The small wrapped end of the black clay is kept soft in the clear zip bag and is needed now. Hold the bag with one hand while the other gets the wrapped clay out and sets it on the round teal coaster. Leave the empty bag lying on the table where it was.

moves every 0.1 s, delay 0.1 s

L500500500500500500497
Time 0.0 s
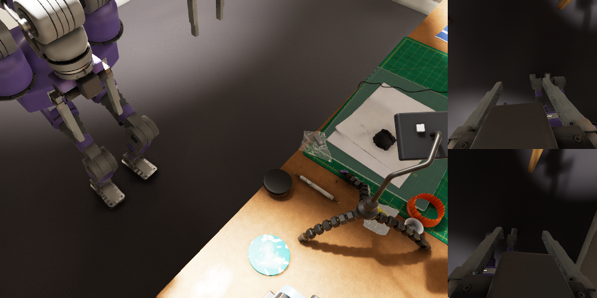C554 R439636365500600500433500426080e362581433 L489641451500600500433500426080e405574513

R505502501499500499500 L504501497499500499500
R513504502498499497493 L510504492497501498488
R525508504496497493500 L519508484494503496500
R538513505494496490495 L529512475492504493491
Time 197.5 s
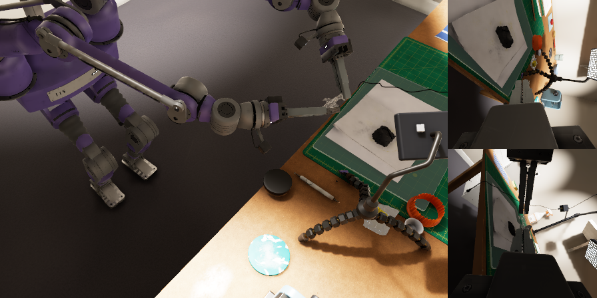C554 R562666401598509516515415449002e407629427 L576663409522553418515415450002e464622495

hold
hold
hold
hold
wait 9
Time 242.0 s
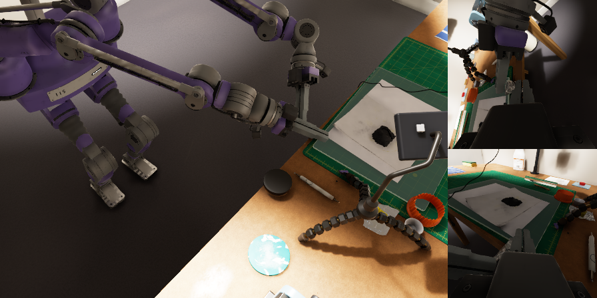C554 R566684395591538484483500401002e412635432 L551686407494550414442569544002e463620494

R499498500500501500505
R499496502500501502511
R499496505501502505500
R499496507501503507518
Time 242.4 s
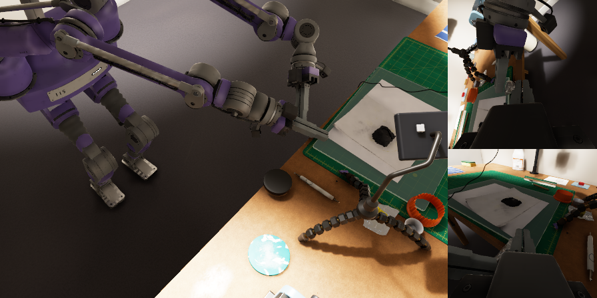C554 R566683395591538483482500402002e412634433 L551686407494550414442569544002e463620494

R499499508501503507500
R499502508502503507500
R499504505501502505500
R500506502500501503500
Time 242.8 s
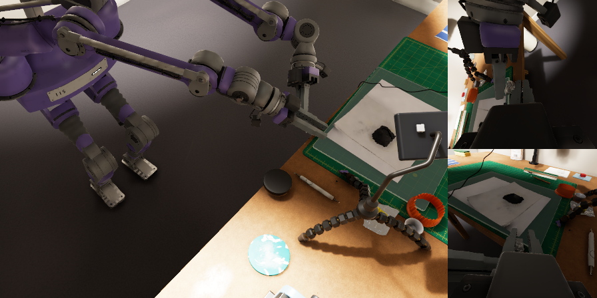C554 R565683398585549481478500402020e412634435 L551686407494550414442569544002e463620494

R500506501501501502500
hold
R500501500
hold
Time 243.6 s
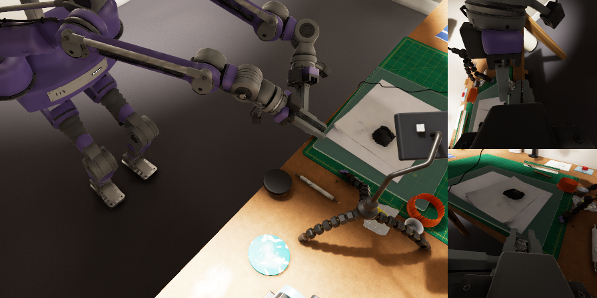C554 R565685399583551480476500403020e413636436 L551686407494550414442569544002e463620494

R500501501500499501500
R500500500500500501497
R500500501
R500500500500500500497
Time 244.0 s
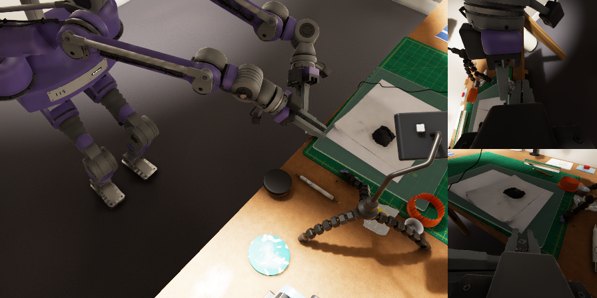C554 R565685399583553480477500403015e413637436 L551686407494550414442569544002e463620494

R500500500
hold
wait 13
R500499499 L500499499
R500498498500500499500 L499499498
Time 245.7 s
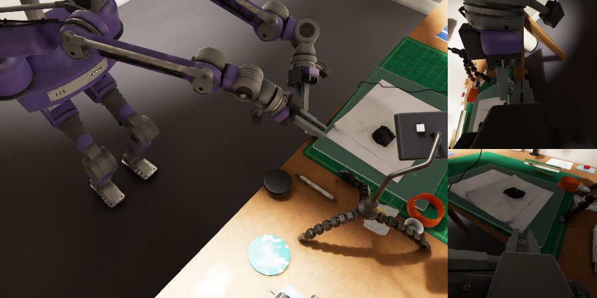C554 R565685399583553480477500403014e413637436 L551686407494550414442569544002e463620494

R500498496500500498500 L499499495
R501498495499500497500 L498498493
R501499494499500496500 L498499492
R501499494499500496500 L497500492
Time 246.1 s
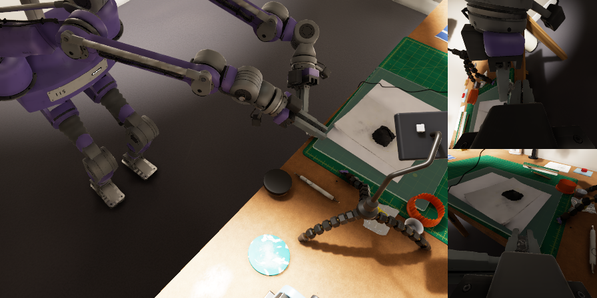C554 R565684397584550480477500403014e413637435 L551686405494550414442569544002e463620494

R501500493499500496500 L497500492
R502500493499500496500 L498500493
R501500493499500496500 L499500495
R501500493499500496500 L499500497
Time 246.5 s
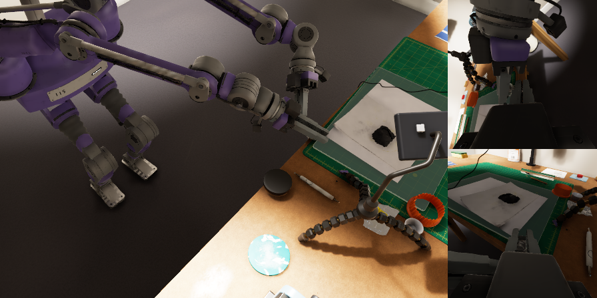C554 R566684394587544479477500403014e413637434 L550686402494550414442569544002e462620492

R501500495499500497500
R501500497
R500500498500500499500
hold
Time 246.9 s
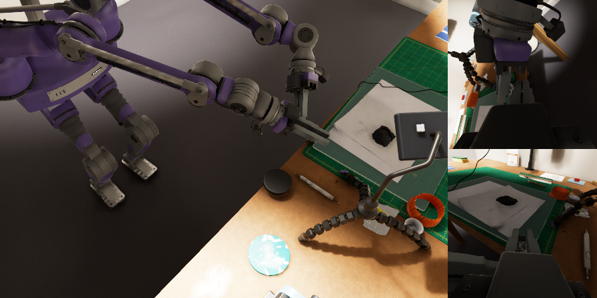C554 R566684393589541479477500403014e413637433 L550686401495550414442569544002e462620492

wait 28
L499500500
L498500500
L497500501
L496500502
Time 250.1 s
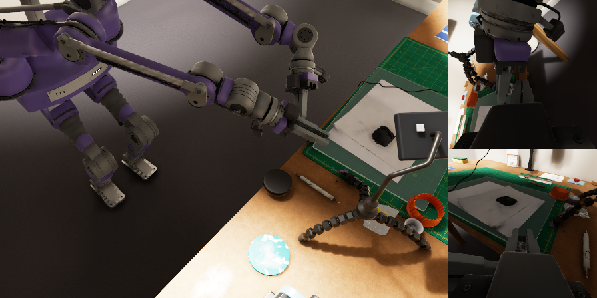C554 R566684392589541479477500403014e412637433 L549686401495550414442569544002e462620492

L496500502
L496500502
L495500502
L495500502
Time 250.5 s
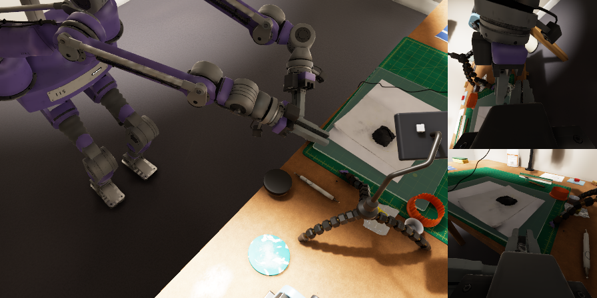C554 R566684393589541479477500403014e412637433 L548686402495550414442569544002e461618492

hold
L498500501
hold
hold
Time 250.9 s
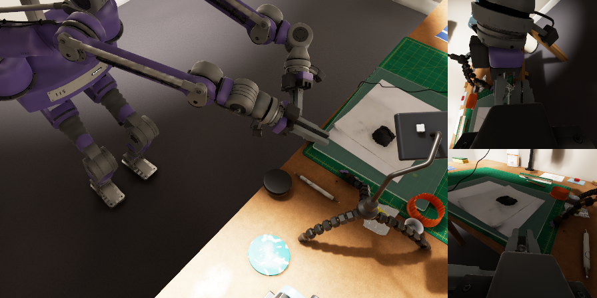C554 R566684393589541479477500403014e412637433 L546686402495550414442569544002e460617492

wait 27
R502500499500500499496
R502500499500500499505
R502500498499500499500
R502500498499500498500
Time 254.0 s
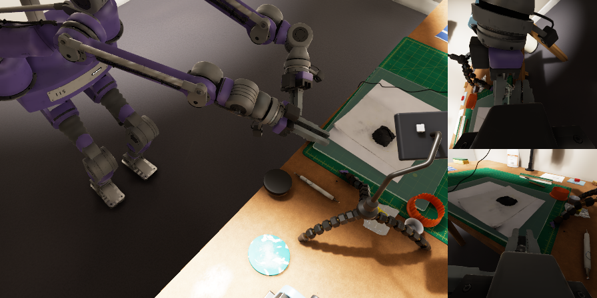C554 R566684393589540480477500403014e412637433 L546686402495550414442569544002e460617492

hold
hold
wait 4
L499500501
L498500502
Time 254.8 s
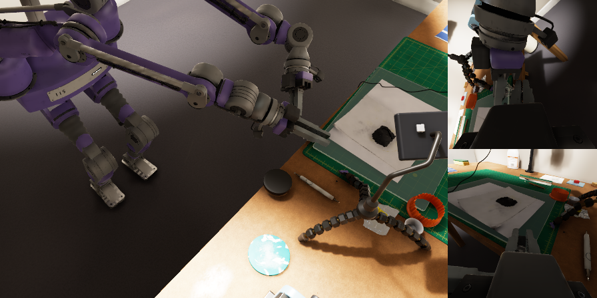C554 R567684392590539479478500403014e413637433 L546686402495550414442569544002e460617492

L496499502
L495499502
L494500502
L494500502
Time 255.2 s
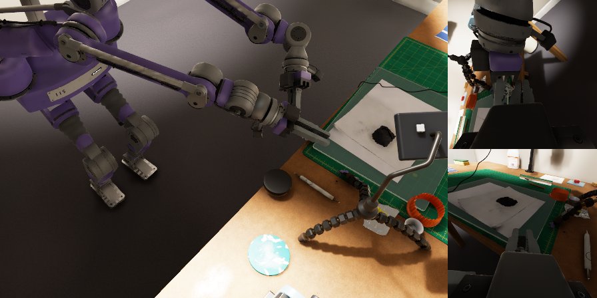C554 R566684392590539479478500403014e412637433 L545686403495550414442569544002e459615492

L495500502500501500500
L496500502
hold
R502499498
hold
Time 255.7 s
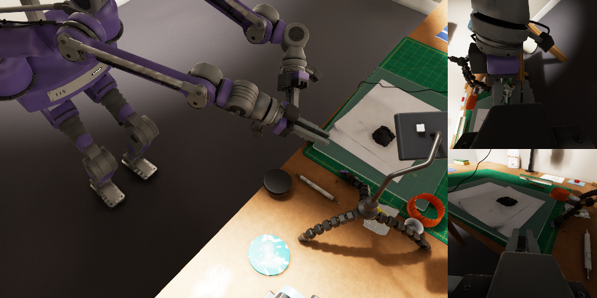C554 R566684393590539480478500403014e412637433 L544686403495550413443570543002e459614493

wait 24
R502500498499500500492
hold
R503500498500499499500
hold
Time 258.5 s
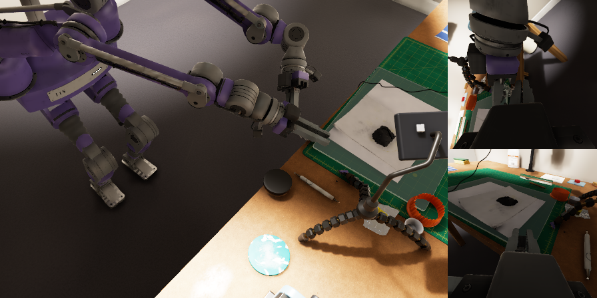C554 R567684393590540480478500402014e412637433 L544686403495550413443570543002e459614492

R502499497
R502499498
hold
hold
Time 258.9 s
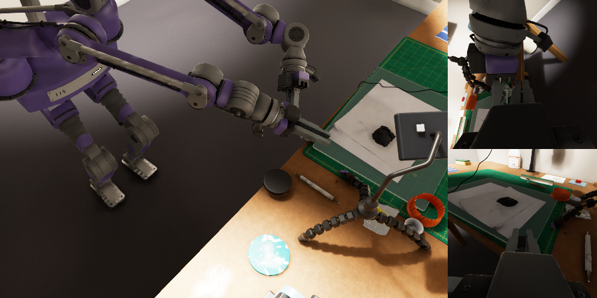C554 R567684392590540481479501402014e413638433 L544686403495550413443570543002e459615492

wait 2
L496500504
L496501505
L496502505
L497502505
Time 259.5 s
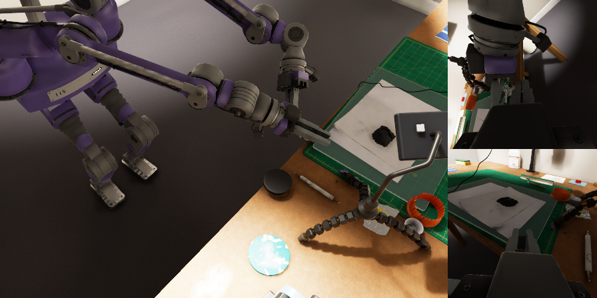C554 R567684392590539481479501402014e413638433 L544686403495550413443570543002e459614493

L497502506
hold
L497500504
hold
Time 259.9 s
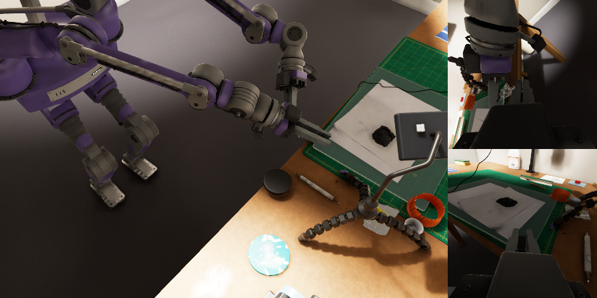C554 R567684392590539480479500402014e413639433 L543687405494550414443569544002e459614493

L500501500
hold
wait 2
R498498498500500501500
R496495495500501501500 L501499500
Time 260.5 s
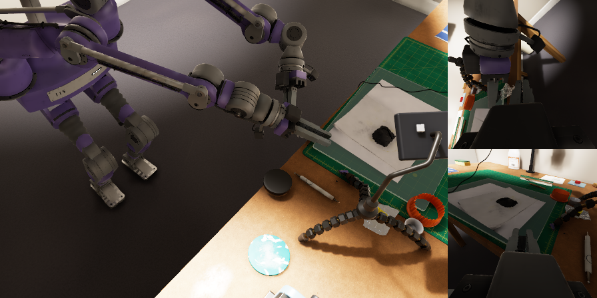C554 R567684392590539480479500402014e413639433 L543687405494550414443569544002e459613493

R492492490500502502500 L501497501
R488490485501503502500 L502495501
R482489478501505502500 L505492501
R477490471501506503500 L508489501
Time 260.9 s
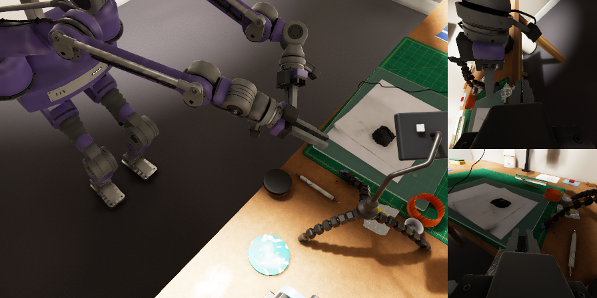C554 R564681388588541478476500403014e411634431 L543686405494550414443569544002e458613493

R473491465501507503500 L510489499500499501500
R471492462500508502500 L511492495500499502500
R471492460500509502500 L513496491499498503500
R471493460501508502500 L514499489499498503500
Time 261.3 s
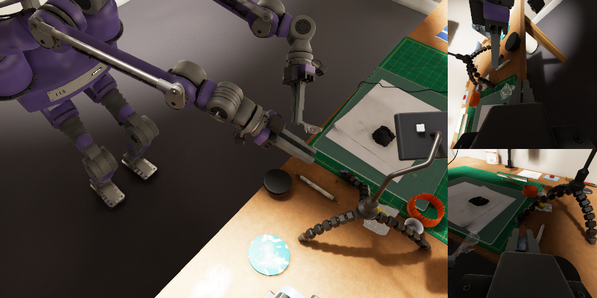C554 R551676371584545468465500406014e405623428 L548681404494550414441568544002e460615493

R472495459501508501500 L514501489499498503500
R473496458500509501500 L513501489500498503500
R475499458499509500500 L510501492500498502500
R476501456499509499500 L506501495499499501500
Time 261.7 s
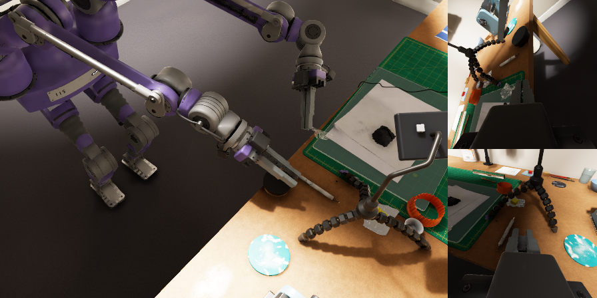C554 R539674353578547458453500412014e400618424 L554682399494549413437565541002e464624492

R477502456499508499500 L503500498
R478503456499508499500 L501500499
R480504458499509499500
R483505461499508498500
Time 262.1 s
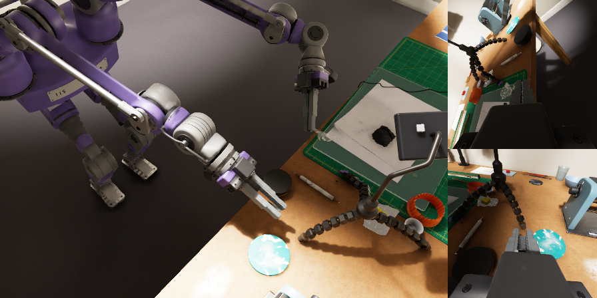C554 R529675334573544448442500418014e398618418 L555682398494548413436565540002e465627491

R489507466499506498500
R494508471498505498500
R498507481498504498500
R499505488
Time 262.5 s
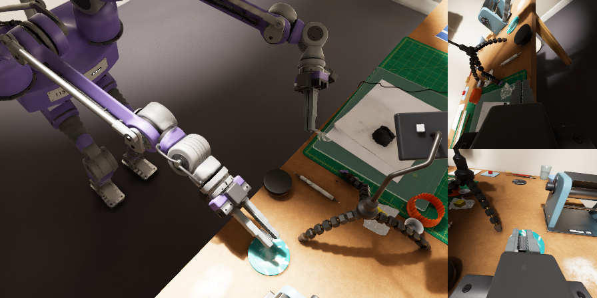C554 R525678321570541441435500424014e398624414 L555682398494548413436565540002e465627491

R499502494500501500500
hold
hold
hold
hold
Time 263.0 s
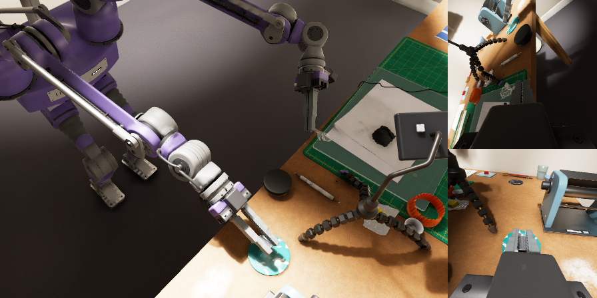C554 R525679318569541440434500425014e399627413 L555682398494548413436565540002e465627491

hold
hold
hold
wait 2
R501502499
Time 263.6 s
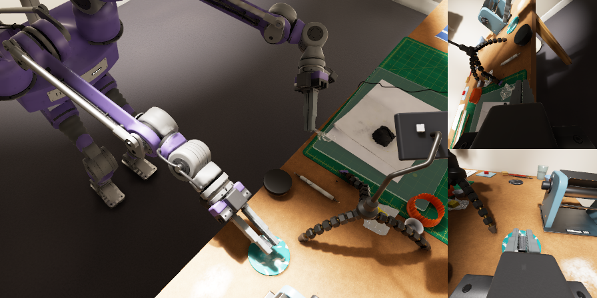C554 R525679318569541440434500425014e399627413 L555682398494548413436565540002e465627491

R502504498499501499500 L500501500
R503506496 L500503499
R504508496499502498500 L500504499
R503509495498502498500 L500504499
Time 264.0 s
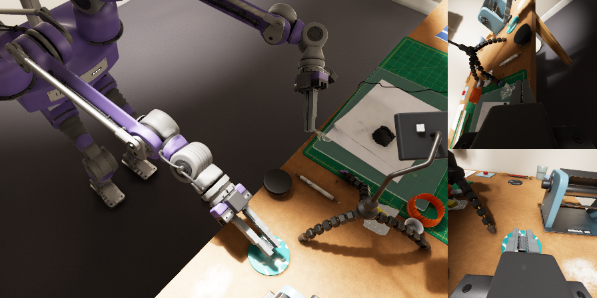C554 R526680318569540439434500425014e400630412 L555682398494548413436565540002e465627491

R503509496498502498500 L500504499
R502507497 L499505499
R501505498 L499504499
R500503499 L500503499
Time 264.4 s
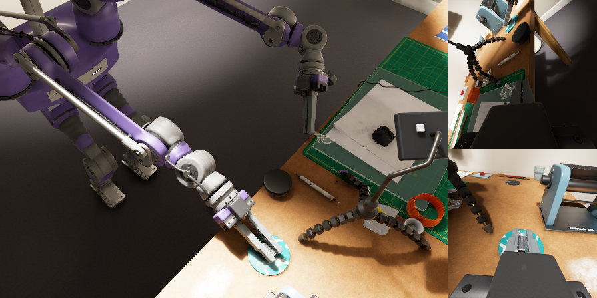C554 R527684316568537436432500427014e401635412 L555684398494548413436565540002e465628491

R500502499
L500501500
hold
hold
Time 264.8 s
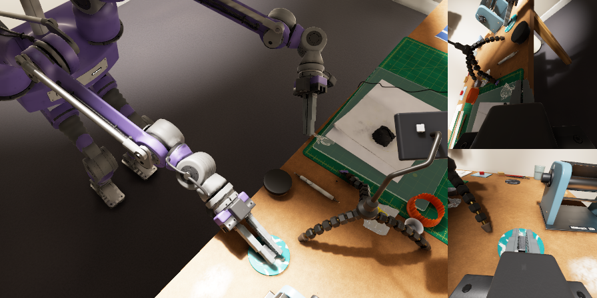C554 R527685315568537436432500427014e401636411 L555685398494548413436565540002e465628491

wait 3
R500501500500500500504
hold
R500501500500500500511
L500501499
R500500501500500500503
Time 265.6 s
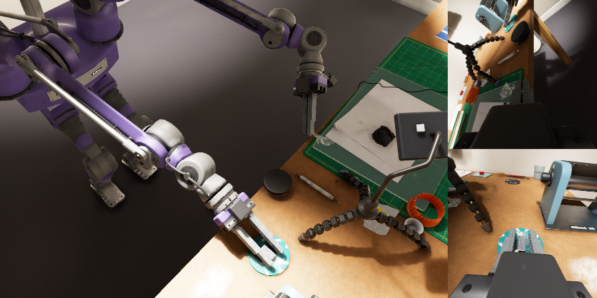C554 R527685315568536436432500427025e401636411 L555685398494548413436565540002e465628491

hold
hold
R500499500
R500497500500500501500 L501501500500500500510
R499493501501500502500 L501501500500500500507
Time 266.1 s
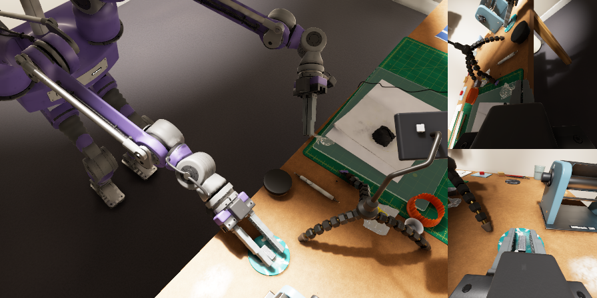C554 R527685316568536436432500427028e401635412 L555685397494548413436565540002e465628491

R498488502502500502500 L500500500500500500510
R493483506502500502500
R489481511502500502500
R483478517503500502500
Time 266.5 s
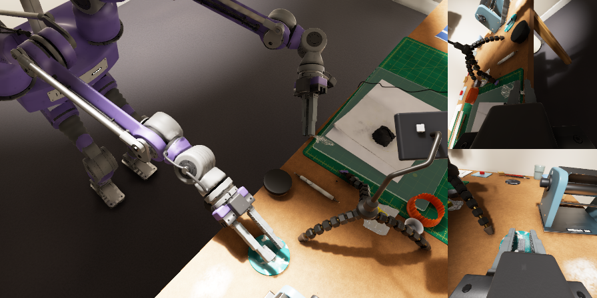C554 R526680317567540437432500427028e400630412 L555686397494548413436565540012e465629491

R477477521503500503500
R474478522502500503500 L500499501
R476480521502500502500
R482485517502500502500 L499500503
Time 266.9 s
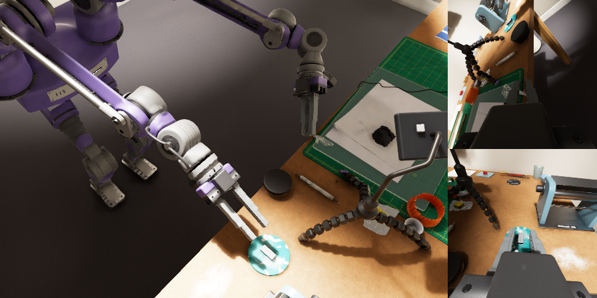C554 R517671325565544439432500427028e393612418 L555686397494548413436565540012e465629491

R489490511 L499500505
R495495505 L499500507
L498499509
L498497512
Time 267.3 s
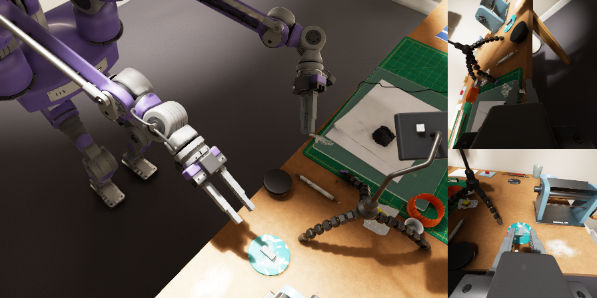C554 R511666330565546440432500427028e388603421 L554685399494548413436565540012e465627491

L499494515
L500488519
L501483523
L502481525
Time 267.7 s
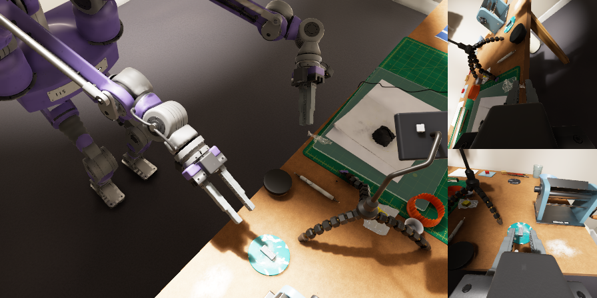C554 R511666330565546440432500427028e388603421 L554682406494548413436565540012e464622494

L502482524
L501486519
L501490512
L501495506
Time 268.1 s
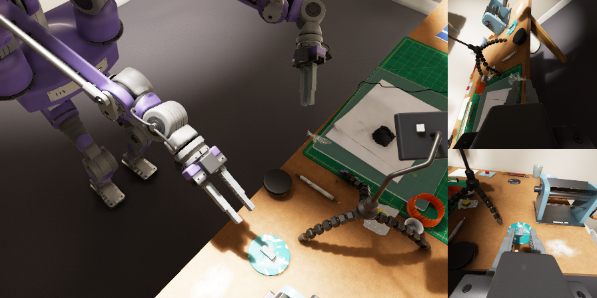C554 R511666330565546440432500427028e388603421 L554675416494548413436565540012e462615499

hold
hold
hold
R497498502501500500504 L500498503500500500506
R494495505501500501515 L499495507500500500521
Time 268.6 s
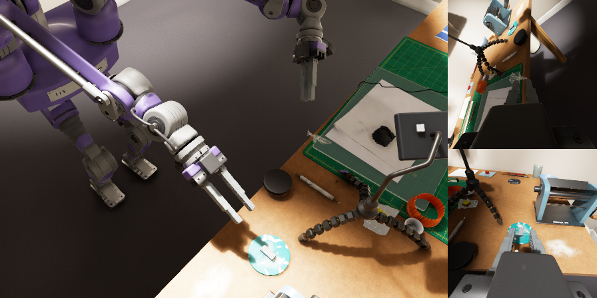C554 R511666330565546440432500427028e388603421 L555674417494548413436565540012e462615499

R491492509 L499491513
R488489512500500501512 L499488516500500500524
R485488513501500501500 L499486519
R484488514501500501511 L499486521500500500518
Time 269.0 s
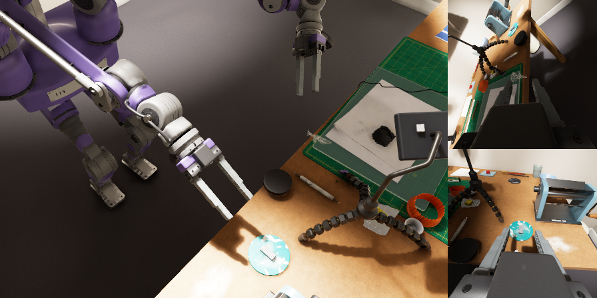C554 R507663334564548440432500427055e384598424 L554670422494548413436565540047e461612501

R485488514501500501500 L499486520
R487488512501500501504 L499487518500500501506
R490491509 L499490513
R493495506 L500494509
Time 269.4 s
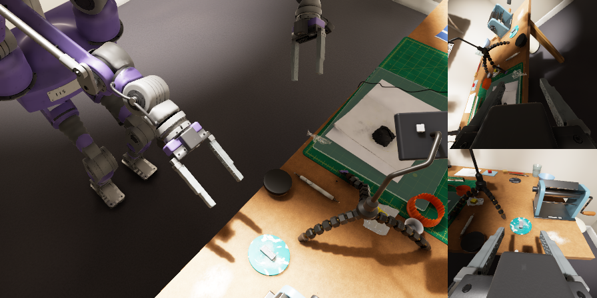C554 R501657340564550441432500427070e378591428 L554664431494548413436565540070e459607505

L500497504
L500499501
R500500500
hold
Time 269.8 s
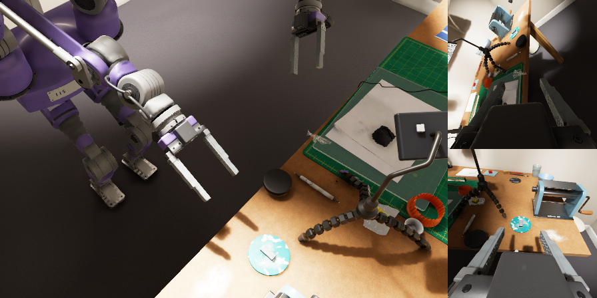C554 R499656341563550441432500427070e376590429 L554662433494548413435565540070e458606506

hold
hold
hold
hold
